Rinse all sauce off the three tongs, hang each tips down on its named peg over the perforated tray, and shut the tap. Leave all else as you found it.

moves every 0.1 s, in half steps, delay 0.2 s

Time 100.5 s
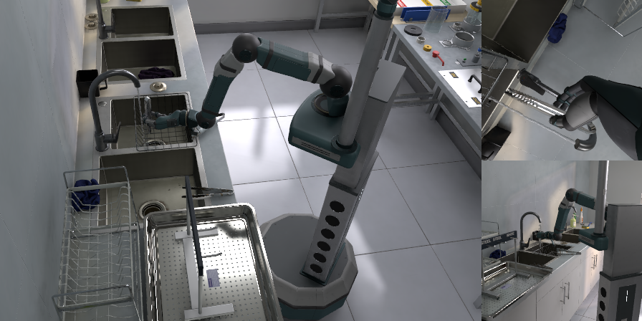C545 R430802603425516565434490426017t515529625i525559626m506563625e521710589

hold
hold
hold
hold
hold
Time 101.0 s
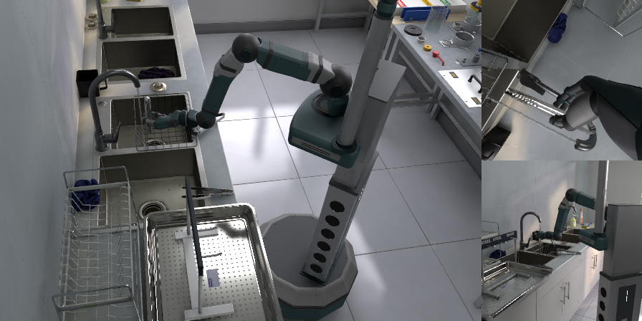C545 R430802603425516565434490426017t515529625i525559626m506563625e521710589

hold
hold
hold
hold
hold
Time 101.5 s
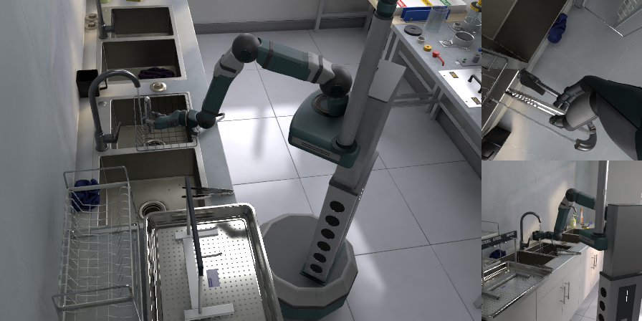C545 R430802603425516565434490426017t515529625i525559626m506563625e521710589

hold
hold
hold
hold
hold
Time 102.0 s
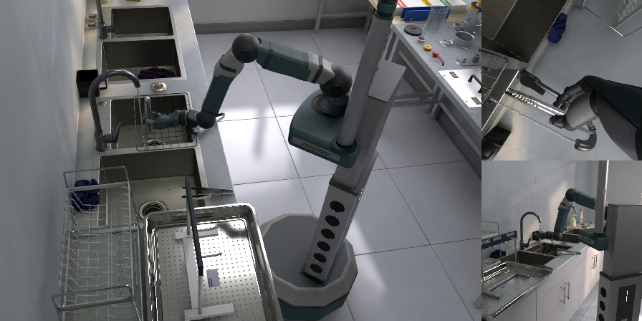C545 R430802603425516565434490426017t515529625i525559626m506563625e521710589

hold
hold
hold
hold
hold
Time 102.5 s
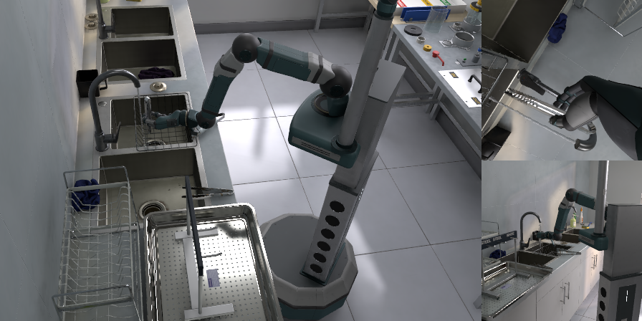C545 R430802603425516565434490426017t515529625i525559626m506563625e521710589

hold
hold
hold
hold
hold
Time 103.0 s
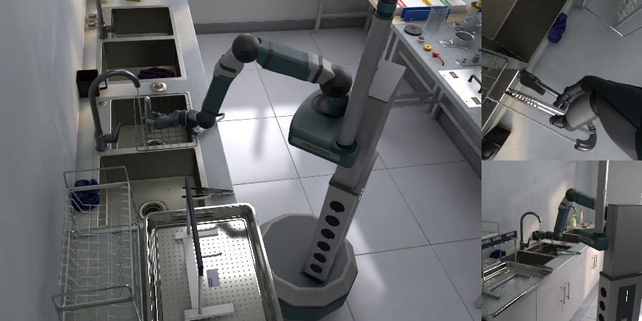C545 R430802603425516565434490426017t515529625i525559626m506563625e521710589

hold
hold
hold
hold
hold
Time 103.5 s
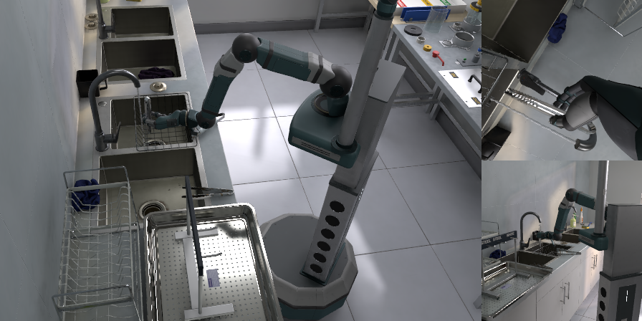C545 R430802603425516565434490426017t515529625i525559626m506563625e521710589

hold
hold
hold
hold
hold
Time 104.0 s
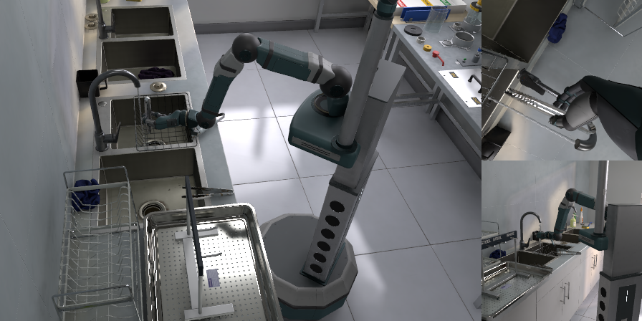C545 R430802603425516565434490426017t515529625i525559626m506563625e521710589

hold
R524494479499496498500
R548488454495494495500
R571482437493490494500
R586480428492488492500
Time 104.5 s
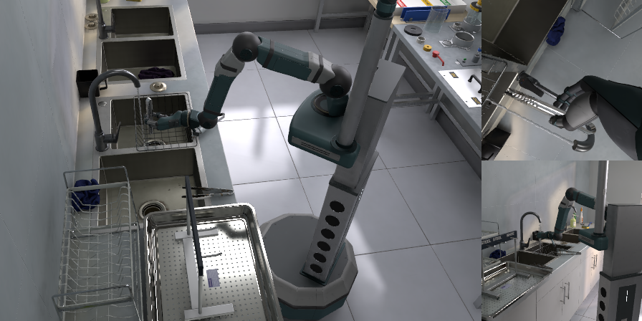C545 R434801600425518563435490425017t515529625i525559626m506563625e521708588

R593480430492488492500
R593480430492488492500
R589480423494484492500
R583480413496482493500
R570482406495480495500
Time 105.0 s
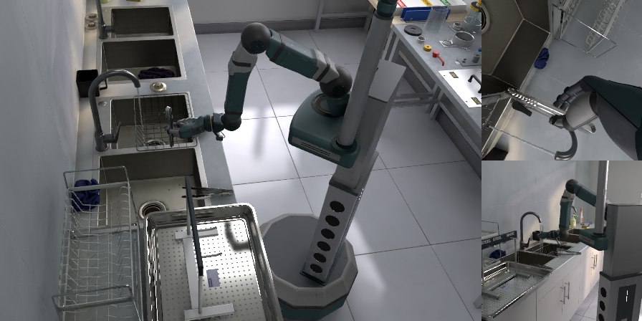C545 R457796580420528552443489419017t515529625i525559626m506563625e527694579

R560484399497476497500
R550486391499474498500
R542488387499474498500
R542490387500474500500
R546490388500472500500
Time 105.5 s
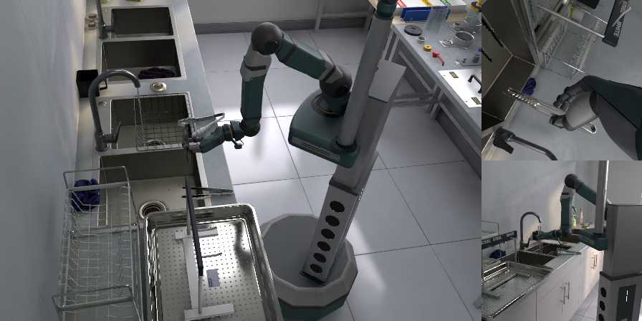C545 R473792556413533536458489410017t515529625i525559626m506563625e534686565

R554488390500472500500
R561488394500472500500
R565488396500472500500
R567488397500472500500
R563486396500472500500
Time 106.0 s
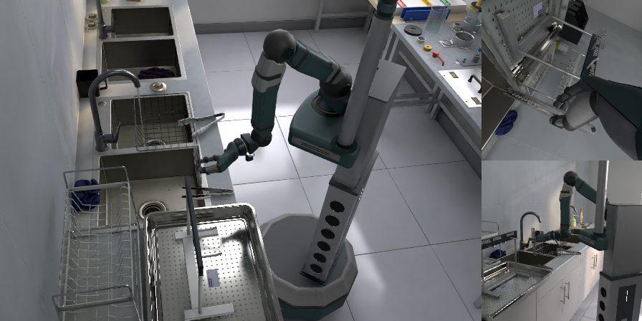C545 R487789523406533511485489402017t515529625i525559626m506563625e543683550

R559484395498474500500
R553484392498474500500
R548484388500474500500
R543482385500476500500
R538482386500478500500
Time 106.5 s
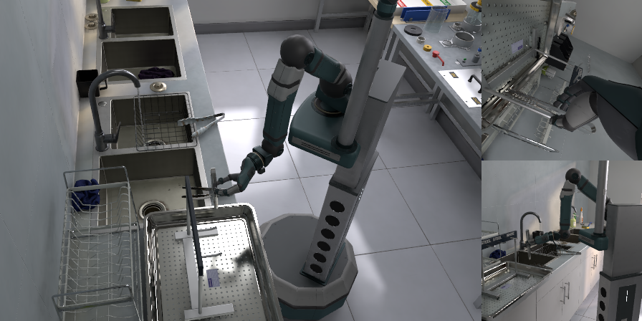C545 R503785494406533488509489401017t515529625i525559626m506563625e555680539

R535480383500480500500
R533478382500480500500
R537478383500482500500
R544480387500482500500
R551480391498482500500
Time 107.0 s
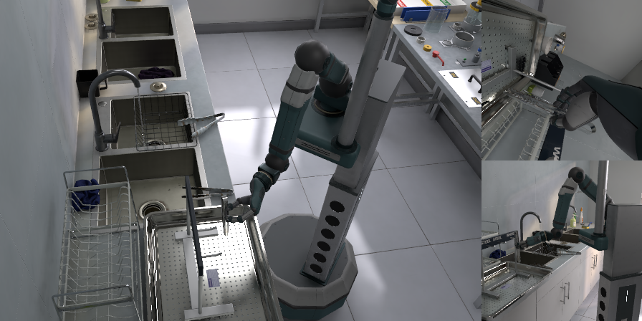C545 R512780462410533470528489405017t515529625i525559626m506563625e565679531

R554482396498482500500
R551484410500484500500
R542486430500488500500
R526492461
hold
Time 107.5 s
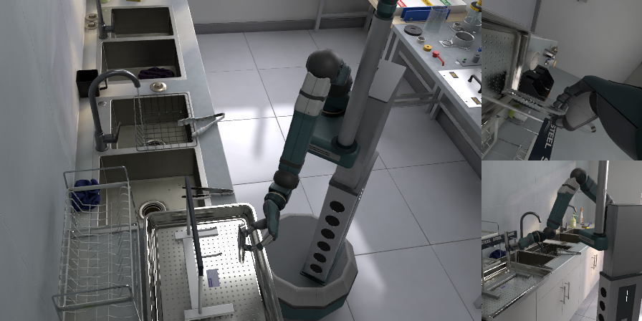C545 R524775435416532457542489410017t515529625i525559626m506563625e573681524

hold
R502500500500500500500
hold
hold
hold
